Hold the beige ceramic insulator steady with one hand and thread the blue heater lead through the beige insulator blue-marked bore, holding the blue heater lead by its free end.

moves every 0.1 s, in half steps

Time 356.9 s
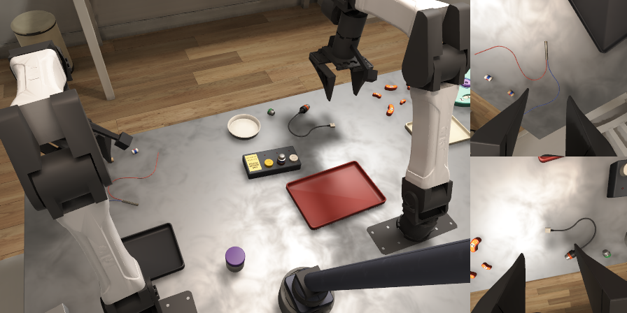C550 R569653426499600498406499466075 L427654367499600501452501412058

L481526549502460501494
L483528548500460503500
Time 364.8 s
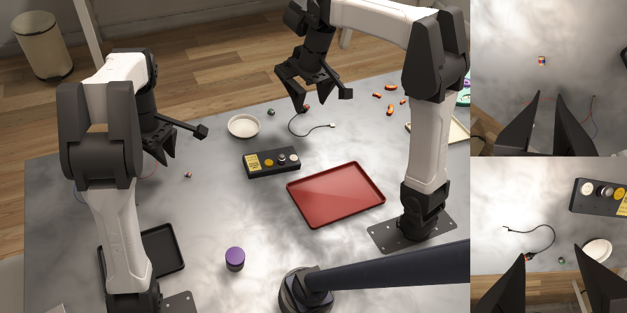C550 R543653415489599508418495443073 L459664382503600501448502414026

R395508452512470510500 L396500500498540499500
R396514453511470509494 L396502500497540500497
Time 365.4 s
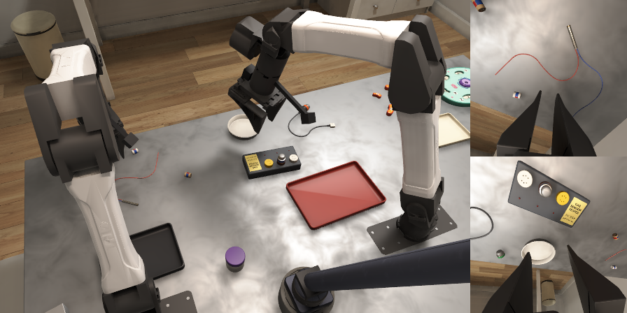C550 R513656401476596513440496420049 L429665383502600500418502442022

R391514456515468510500 L395514502497540497500
R389514455515468513494 L396518500497540497500
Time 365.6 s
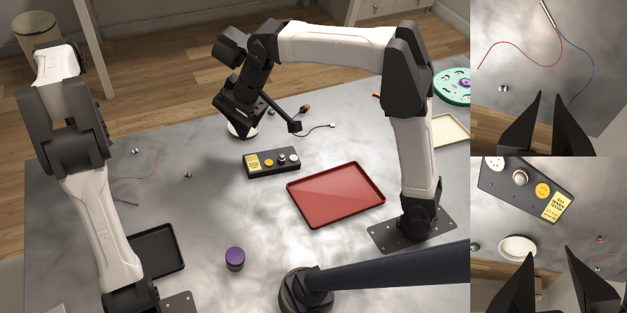C550 R503657397471594515449497414043 L419666383502600500411502454022

R389518458515468513500 L406524500498536499500
R392522458514468511494 L422530500498530499500
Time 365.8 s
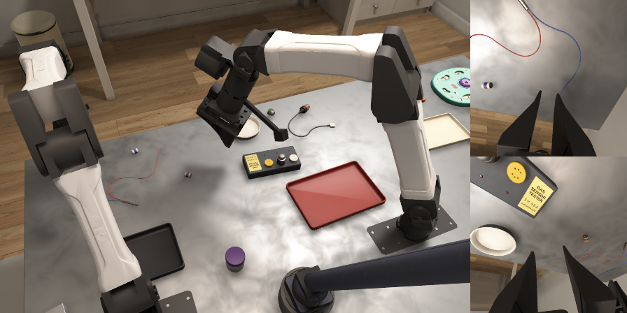C550 R493659392465592515458499409037 L410668383502600500406502465022

R394530459515468510500 L445538501498518499500
R401536460514472509495 L464542499
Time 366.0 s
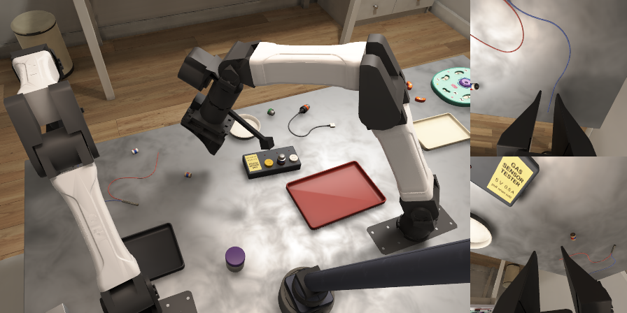C550 R484661388460591515468502405032 L405671384502600500405502470022

R416540464 L480532499
R433540471
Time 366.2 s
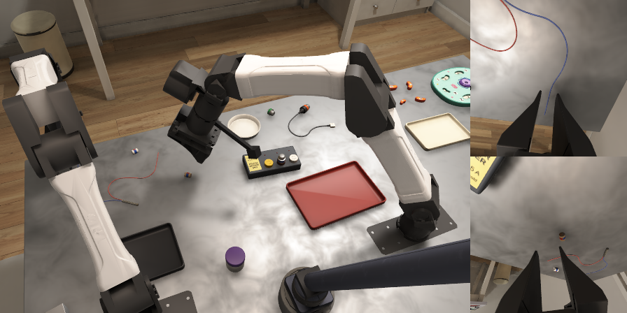C550 R477665384459590515472503404032 L404673384502600500405502470022

R448536481502500501500
R461532488
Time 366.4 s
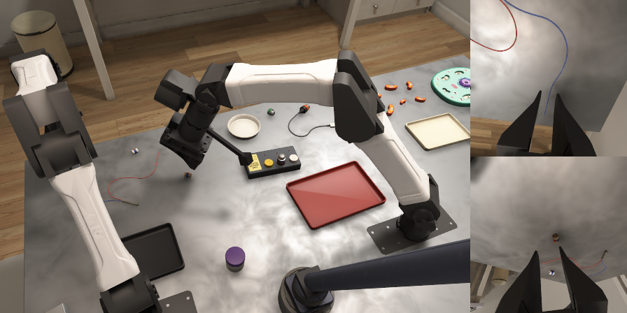C550 R473668382459590515472503404032 L404673384502600500405502470022

R475522495
hold
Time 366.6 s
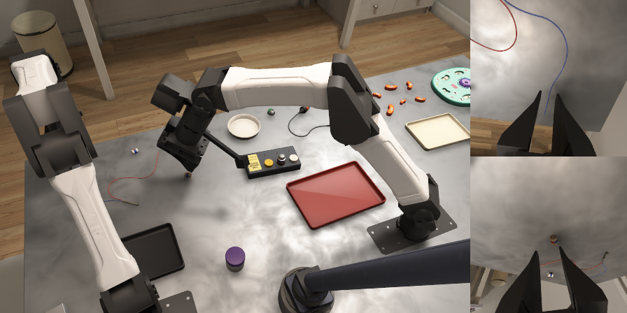C550 R472669382459590515472503404032 L404673384502600500405502470022

hold
R488506498502500501497 L494512501500500500497
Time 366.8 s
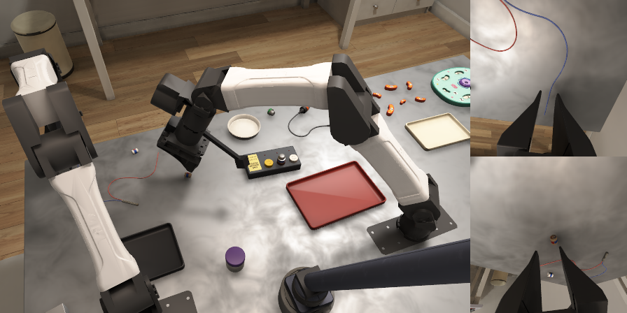C550 R472669382459590514472503404032 L404673384502600500405502470022

R488512495500500500500 L492514504504500501496
R488518493497500497500 L489518504507500504497
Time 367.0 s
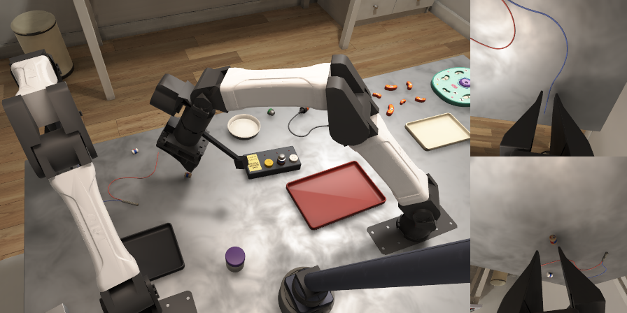C550 R471670382459590514473502404029 L403674384501600502405502470017

R486524491495500496500 L493522502507500504500
R486528489497498495496 L496520502509498502500
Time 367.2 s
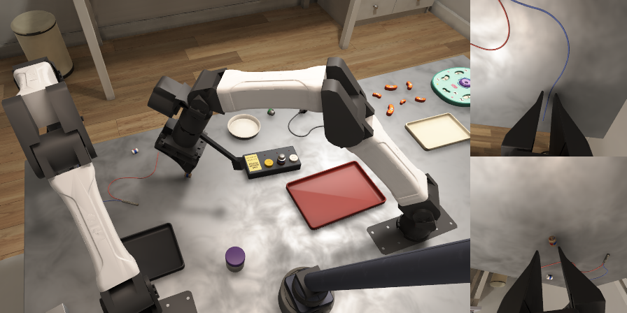C550 R470671382459590513473502404025 L403678384501600502405502470017

R489532488495498493500 L496518502507498501500
R492536488495498493500 L496516502503500500500
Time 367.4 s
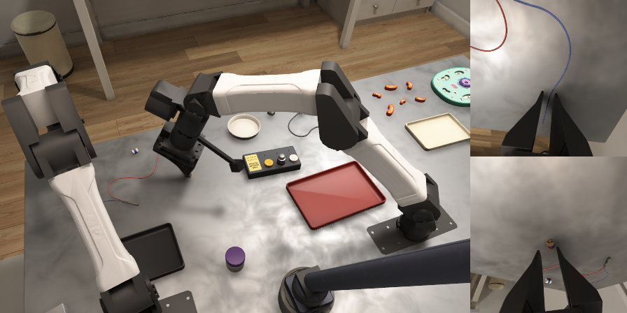C550 R469674381461591512473502404025 L403679384501600503405502470017

R493536489495500493500 L497516500
R496534489495500493500 L497516500
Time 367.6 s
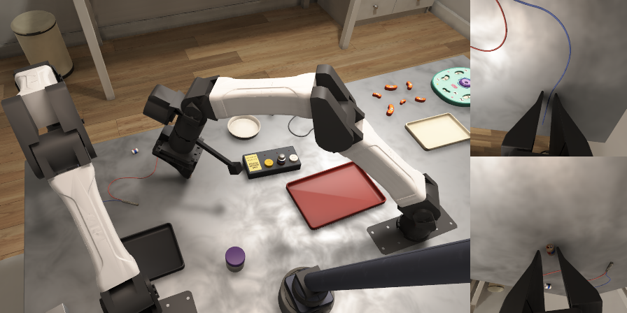C550 R469676381462592512473501404025 L403680384501600503405502470017

R498528490
R499522492497498495497
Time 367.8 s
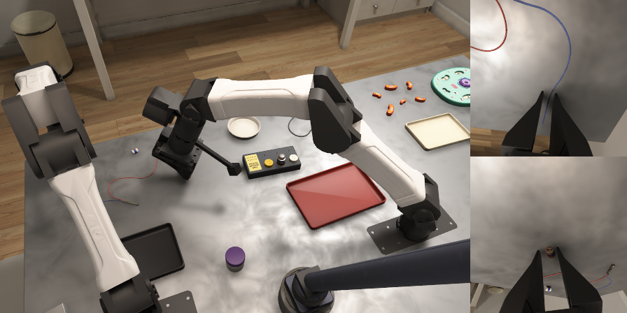C550 R468677381463592512473501404025 L403680384501600503405502470017

R499522492497498495497
hold
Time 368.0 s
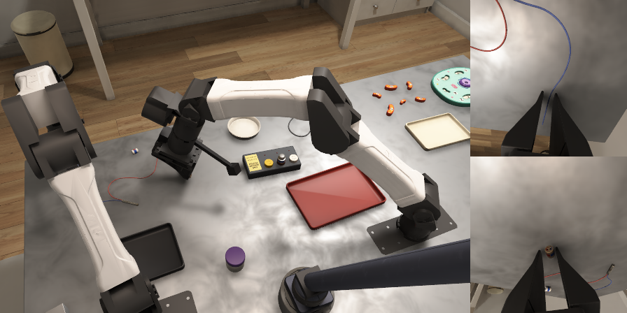C550 R468677381463592512473501404022 L403680384501600503405502470017

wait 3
L495510503504500501500
L495506506
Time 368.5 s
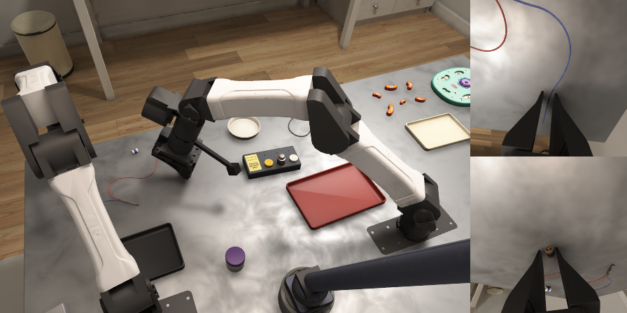C550 R468677381463592512473501404022 L403679384501600503405502470017

L495510506504498501500
L492514506
hold
L495514506
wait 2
L494496508507500501500
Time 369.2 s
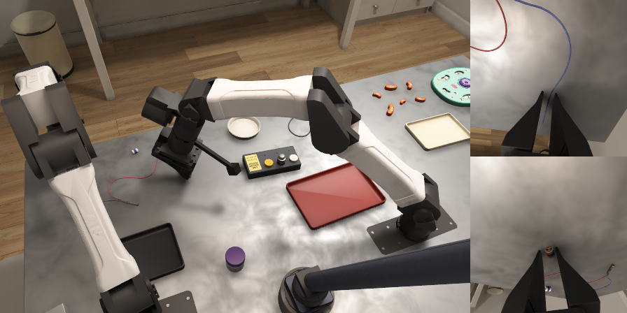C550 R468677381463592512473501404022 L403679384501600504405502470017

L492482509509500502500
L492490509
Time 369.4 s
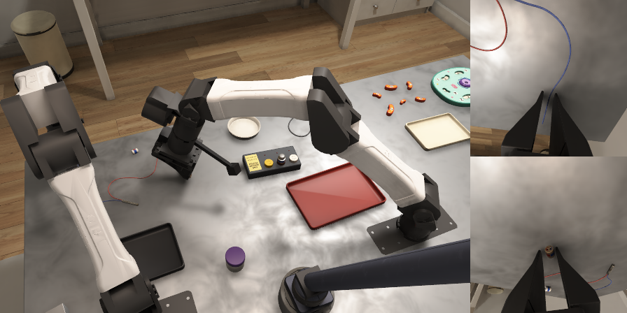C550 R468677381463592512473501404022 L403679384501600504405502470017

L491500511504500501500
L492508506503500500500
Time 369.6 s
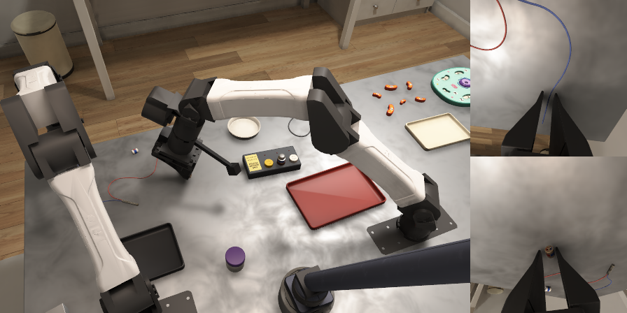C550 R468677381463592511473501404022 L403679384501600504405502470017

L495514503
L497518500
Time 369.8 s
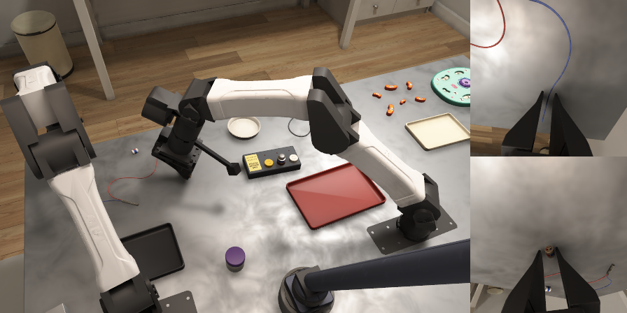C550 R468677381463592512473501404022 L403679385500600505405502470017

L500520497
L500522497
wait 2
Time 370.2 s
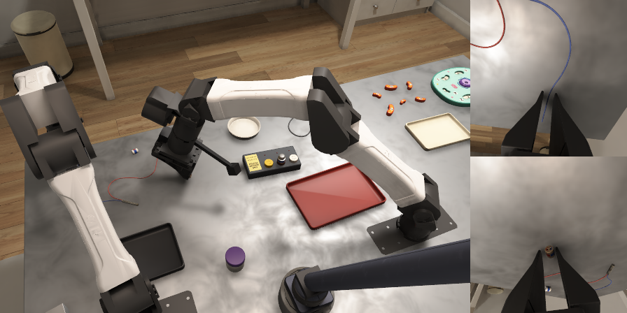C550 R468677381463592511473501404022 L403680385500600505405502470017

R502522491497500497497 L500520497498500499497
R502522491497500497496
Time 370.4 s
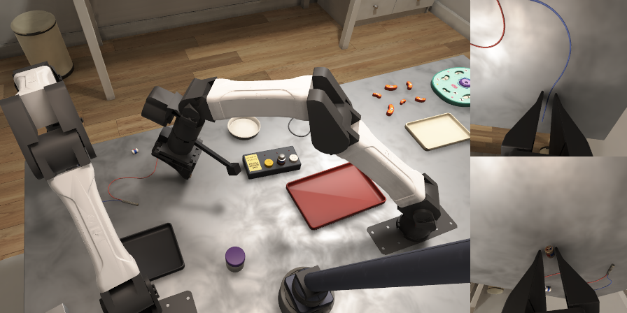C550 R468677381463592512473501404019 L403680385500600505405502470014

R502522491497498495497 L500520497500500497497
hold
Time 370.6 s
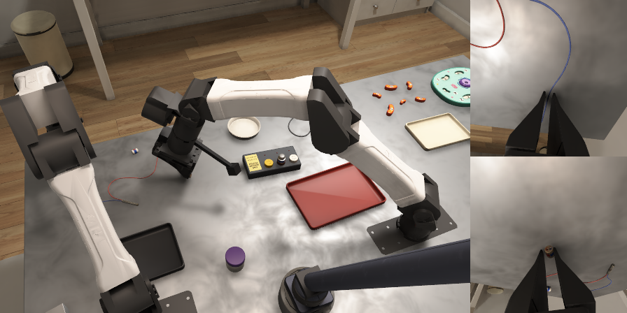C550 R468677381463592511473501404016 L402680385500600505405502469011

R502522491498500496497 L501522498500500497497
hold
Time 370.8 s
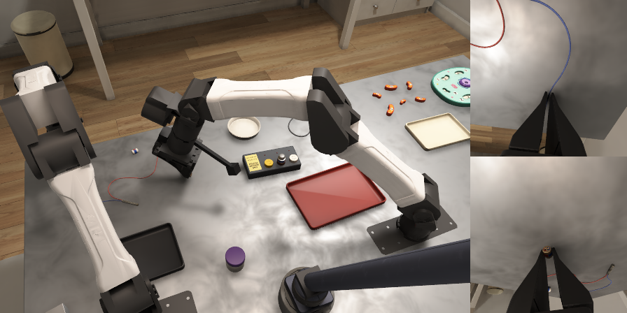C550 R468677381463592511473501404013 L402680385500600505405502469006

R502522491497500497497 L500520497498500499497
hold
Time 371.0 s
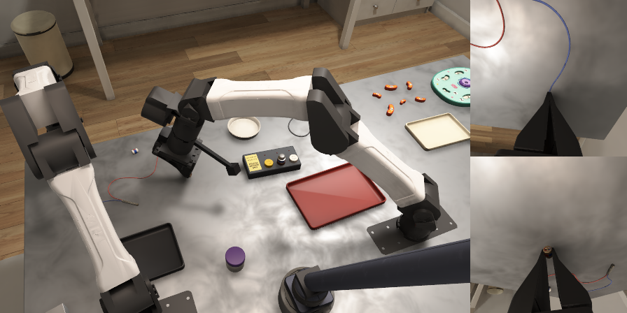C550 R468677381463592511473501404011 L403680385500600505405502470000

R502524491498498496497
hold
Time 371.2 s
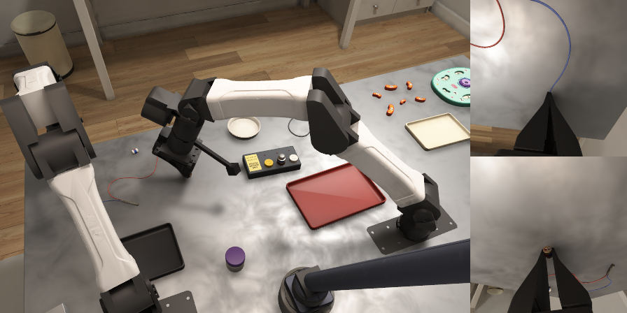C550 R468677381463592512473501404011 L402680385500600505405502470000

hold
R502522491
R499510494497502500500 L501510498500500497500
R496488499498506506500 L504490498504502495500
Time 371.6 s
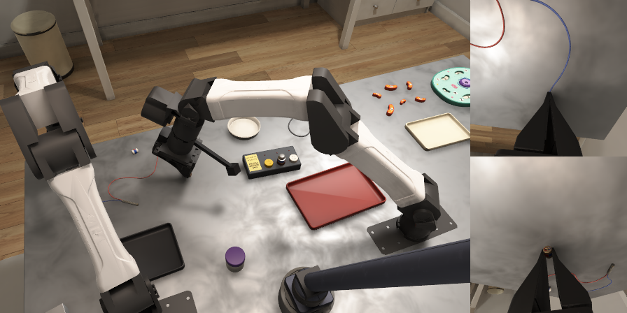C550 R468677381463592512472501404011 L402679385500600506405502470000

R493474502495510512500 L508478496507504495500
R490466502494516513500 L512470495507504495500
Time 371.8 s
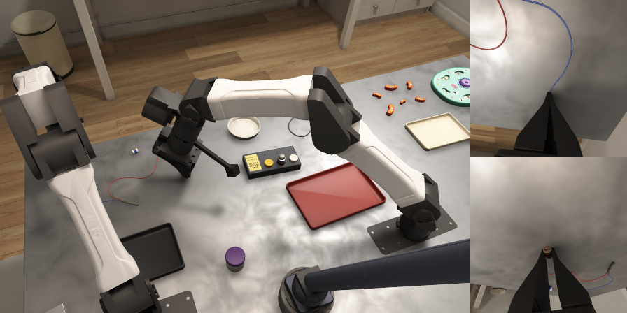C550 R468676381461592512469499405011 L404679384503600506404505471000

R484458507493522518500 L515464494508504494500
R477452512492526522500 L517460496511504493500
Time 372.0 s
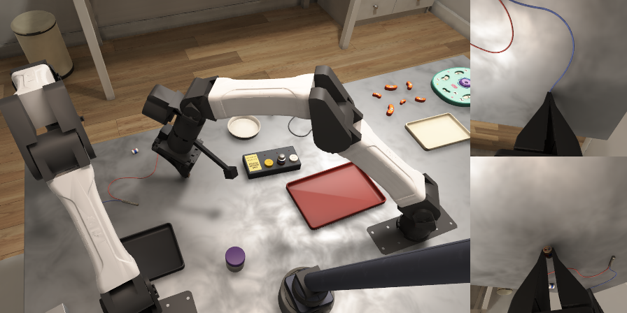C550 R467675381459591513462496408011 L405676384505600508404507472000

R470450517490530525500 L524462496512506492500
R471454520488534527500 L534468494510508488500
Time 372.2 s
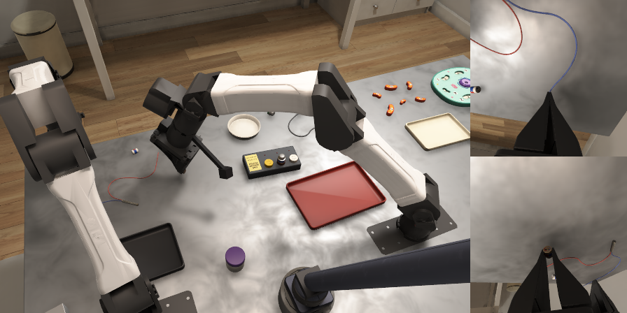C550 R464673383455588514453490412011 L408673384508599512404511474000

R472460518487534525500 L539474493510508485500
R468460517486532527500 L545476490510508482500
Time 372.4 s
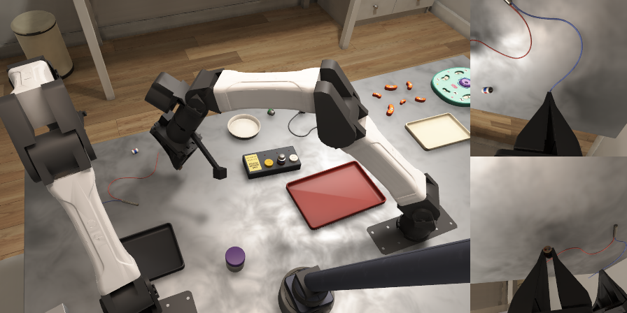C550 R462670384451586516444483419011 L411672384514598514404517477000

R468466517486532527500 L549478488508510481500
R469470519485532524500 L552480491508512481500
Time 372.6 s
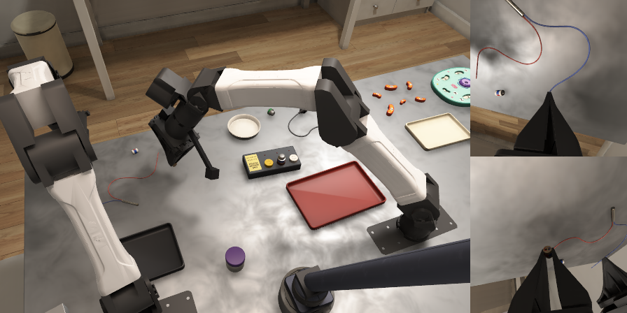C550 R459669386447583517437475426011 L415671383520597516405523480000

R471480520484530523500 L554482491508512481500
R469490521484530523500 L557484487508512481500
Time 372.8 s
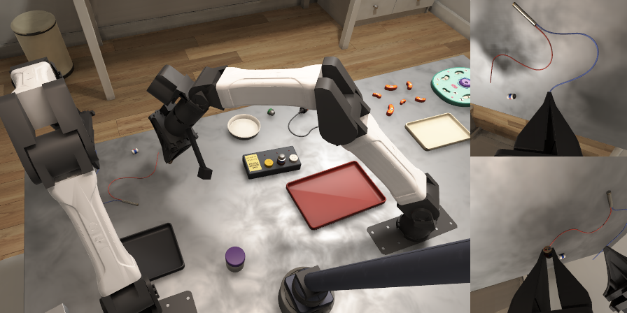C550 R456668388443580519432467434011 L420670382527595517406530484000

R469500521482530522500 L558484486508512481500
R469506521482530519500 L558486486507512479500
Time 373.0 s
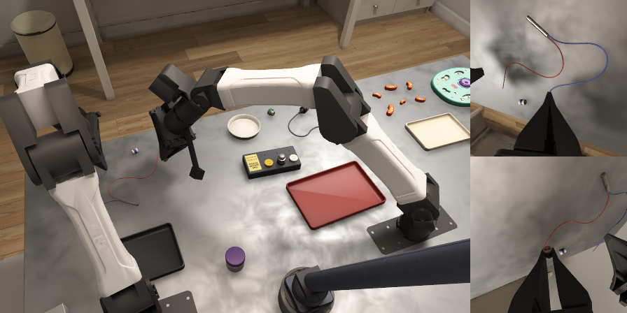C550 R453668389440577520428459443011 L425669381534592518408536488000

R470508524481530520500 L557488487507510479500
R471514525479530519500 L554490488507510479500
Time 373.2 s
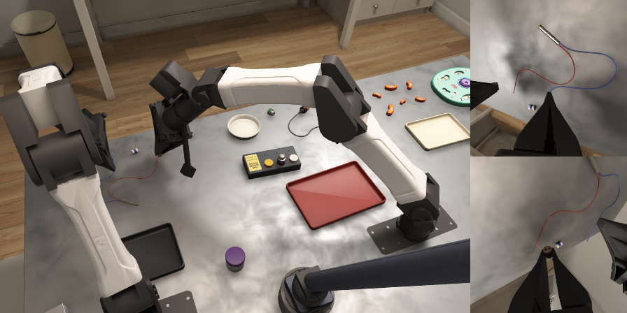C550 R450666392436573522427450453011 L430669380540590518410542491000

R476522526478530518500 L553488486507510479500
R477524525479528516500 L549488488507510482500
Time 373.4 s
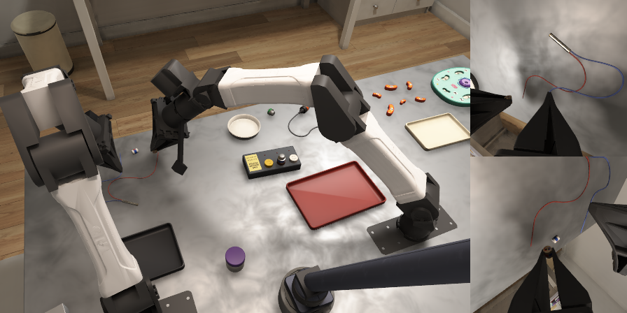C550 R447666394433570524426443464011 L435669379547586518413549494000

R478524526479526516500 L544488487506508484500
R478520526479526519500 L541490488506506484500
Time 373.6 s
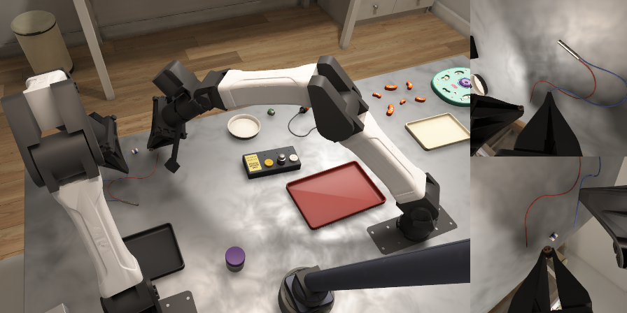C550 R445666396431568526428436474011 L438668378552584518415553496000

R481518526480524518500 L537490489504506485500
R482518522482520516500 L533490491505506488500
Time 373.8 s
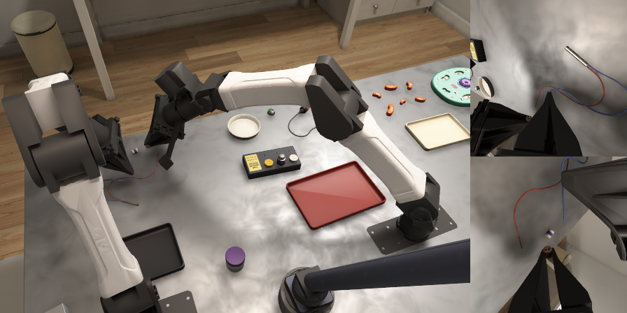C550 R443666399429565528430430484011 L441668377556581518418557498000

R486518520484516513500 L528490492505506491500
R490520515487512510500 L525490492505504491500
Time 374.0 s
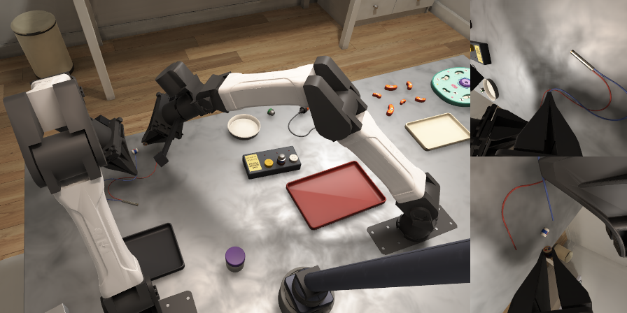C550 R441665400427562529433426490011 L444668376558579518419559499000

R495520512491508505500 L519492495
L513492497503502497500
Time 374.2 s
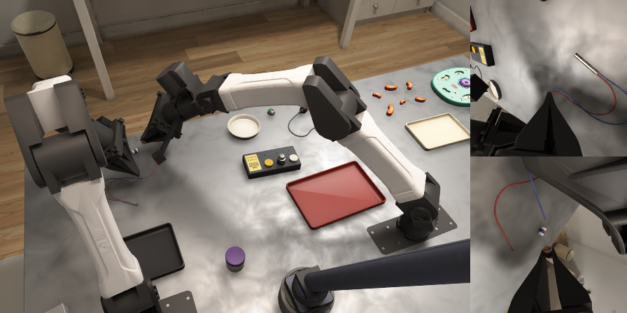C550 R441665401427561529434425493011 L445668376560578517421561499000

hold
hold
L502496510502506501500
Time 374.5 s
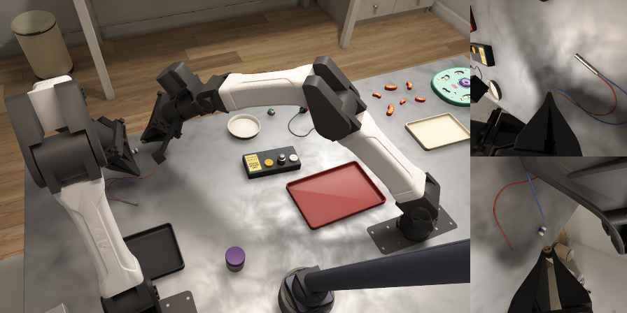C550 R441665401427561529434425493011 L445668376560578517421561499000

L500502518502512504500
L498502527502514504500
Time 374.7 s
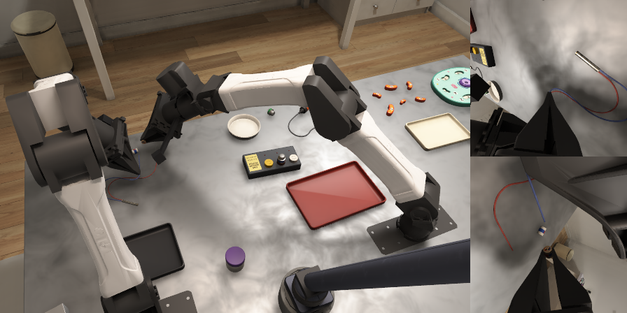C550 R441665401427561529434425493011 L445668377559579516420560502000

L498504527502514504500
L500506526502514504500
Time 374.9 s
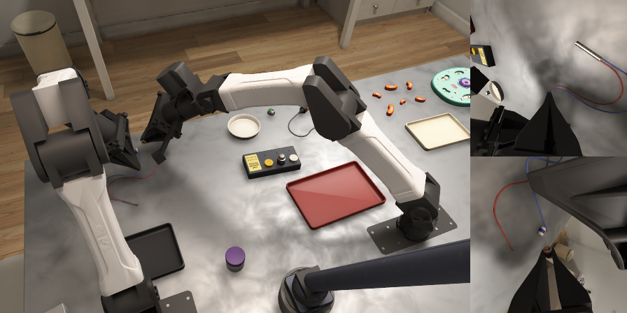C550 R441665401427561529434425493011 L445667380559579515419559506000

L502506523502512504500
L502506517
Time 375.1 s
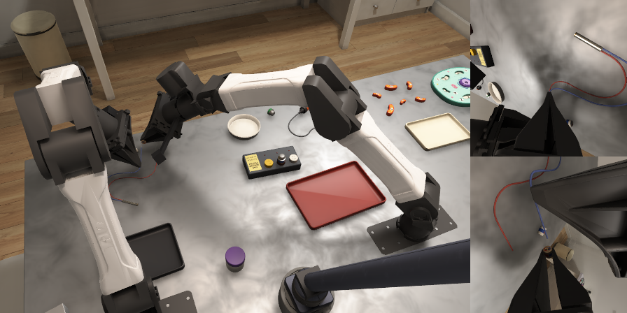C550 R441665401427561529434425493011 L445668382558580514419558510000

hold
L500504500497504500500
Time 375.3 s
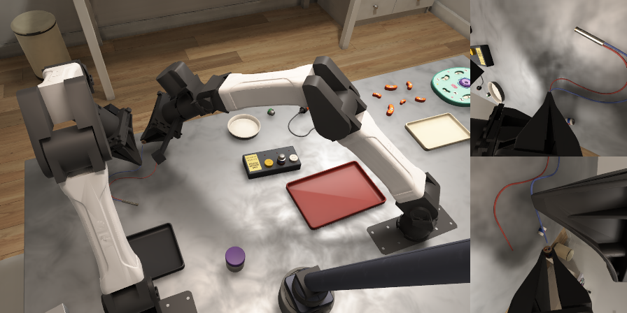C550 R441665401427561529434425493011 L445668383558580514419557511000

hold
hold
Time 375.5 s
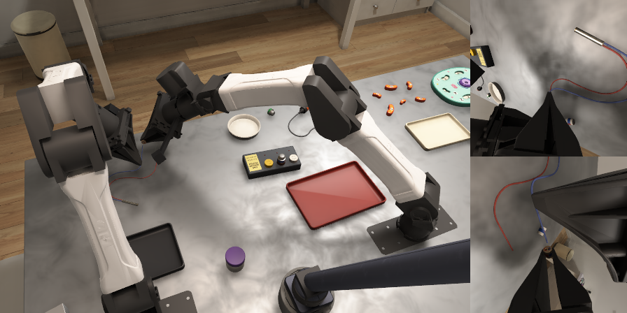C550 R441665401427561529434425493011 L445668383559580513419558511000

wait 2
R502522501 L502504501500502500500
R500512500496502499500 L501502506503500500500
R498500499496502502500 L501500511507500498500
